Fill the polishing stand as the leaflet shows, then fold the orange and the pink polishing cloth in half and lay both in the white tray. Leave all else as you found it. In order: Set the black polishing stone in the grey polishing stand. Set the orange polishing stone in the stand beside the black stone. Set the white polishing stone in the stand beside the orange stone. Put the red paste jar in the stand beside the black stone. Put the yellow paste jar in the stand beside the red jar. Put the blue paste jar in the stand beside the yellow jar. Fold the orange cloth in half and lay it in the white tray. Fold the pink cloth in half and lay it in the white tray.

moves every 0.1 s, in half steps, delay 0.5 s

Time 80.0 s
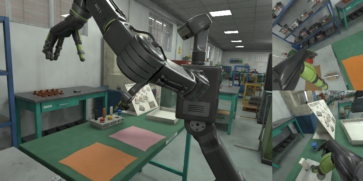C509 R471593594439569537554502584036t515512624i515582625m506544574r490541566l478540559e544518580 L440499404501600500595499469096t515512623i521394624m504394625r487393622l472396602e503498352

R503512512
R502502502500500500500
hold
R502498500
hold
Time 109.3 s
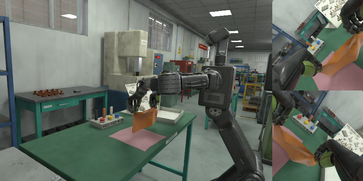C509 R538578558499600502418498557000t516544622i521558625m504557624r488553622l473555609e590526614 L505579524499600501558501418000t516462626i522449626m504447626r488453622l472451609e535520429

R558484577491492490500 L570486571493492490500
R558486577491492490500 L570486571493492490500e477478605
R558486577493492490500e604506541 L570486569493492490500e485472605
R558488577493492490500 L570486571493492490500
R558492575493492490500 L570490569493494490500
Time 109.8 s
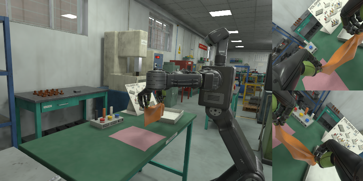C509 R555573581508600495414510550000t516544622i521558625m504557624r488553622l473555609e615522639 L525574544509599495564490424000t516462626i522449626m504447626r488453622l472451609e522519454

R556492575493490490500 L570492569493494490500
R556494573493492490500 L568494569493492490500
R554498575493492490500 L568496569493492490500
R554502575493492490500 L566500569493492490500e529500597
R552504573493492490500 L566504569493492490500e535500592
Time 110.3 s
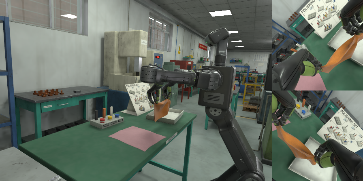C509 R569570600517598490412520543000t516544622i521558625m504557624r488553622l473555609e638522648 L542571561517598490568481429000t516462626i522449626m504447626r488453622l472451609e519514477

R550508574494492492500 L564508567496492492500
R544518570494492492500 L557518563496492492500
R537528564496492492500 L547526558496492492500
R525538553498494494500 L533536548496494494500
R510546542498496498500 L518544539500496498500
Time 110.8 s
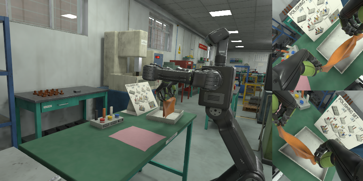C509 R586569623527595485411531534000t516544622i521558625m504557624r488553622l473555609e668521649 L562570582528595484571469437000t516462626i522449626m504447626r488453622l472451609e525514511

R487548529504498508500e502504500 L493548526506496508500e517540521
R473548519511498517500e502508498 L473550515511498517500e508552508
R467542512513500523500 L467546512511500521500e508560502
R467542512511500523500 L467544512511500523500e510562499
R467542514511500523500 L467544514511500523500e510554497
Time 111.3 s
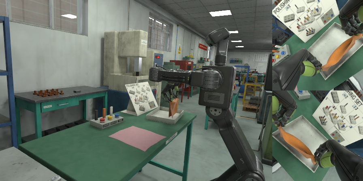C509 R596577641534592482411538526000t516544622i521558625m504557624r488553622l473555609e677522647 L575577598534592482573462443000t516462626i522449626m504447626r488453622l472451609e535520527

R467540514511502523500 L467542514511500521500e512552497
R467538514511502521500 L467540514511500521500e512552493
R467536514511500521500 L467538512511498521500e514548495
R469534514511500519500 L467536512511498519500e516546497
R471532512509502520500 L469534512511500519500e516544495
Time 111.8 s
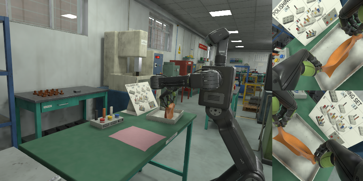C509 R588591647519598490406521527000t516544622i521558625m504557624r488553622l473555609e677525647 L568591604519598490578479441000t516462626i522449626m504447626r488453622l472451609e537535527

R469530512509502520500 L471534512509500520500e518542495
R471530514509500520500 L471532512509500518500e520542495
R471528514509500518500 L471530514509500518500e520540495
R473524511509500516500 L473526511509500516500e518536495
R484514505507500510500 L484514505507500510500e512522497
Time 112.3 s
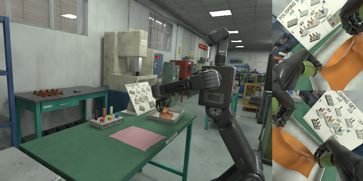C509 R578601652500600500404501529000t516544622i521558625m504557624r488553622l473555609e674530648 L558602609500600500580499440000t516462626i522449626m504447626r488453622l472451609e541548525

L494504498e506508500
R500496498 Le504502502
hold
hold
hold
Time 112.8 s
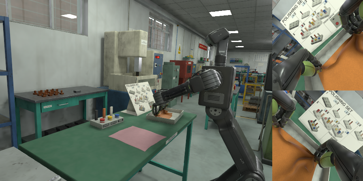C509 R571609655486599507405485528000t516544622i521558625m504557624r488553622l473555609e671535647 L550609613486599507579515440000t516462626i522449626m504447626r488453622l472451609e544556524

R500498496 L500498496
R500498494 L498498496
hold
hold
hold
Rt500504499r500501500l500501500 Lt501483494i498508497m500504497r500499500l500498500
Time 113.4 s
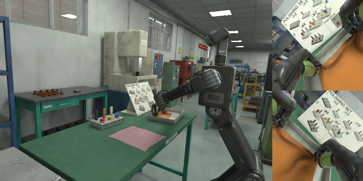C509 R570610656484598508406483528000t516544622i521558625m504557624r488553622l473555609e670536647 L549610613485598508579517441000t516462626i522449626m504447626r488453622l472451609e545557523

Rt500497500i500499499m500502500r500505500l499504500 Lt500493497i499500499m500499498r499493500l499494500
Rt499489502i500503500m500506501r500508500l500506500 Lt500503498i499495499m500492499r500488500l499488501
Rt499487502i500505500m500507501r500508500l500506500 Lt500507499i500487501m500490500r500485500l501489500
Rt500489502r500506500l500507500 Lt500508499i500487499m500491500l501490500
Lt500506500i500491499m500496500l501493500
Rt500498500 Lt500502500i500498499l500496500
Rr500501500
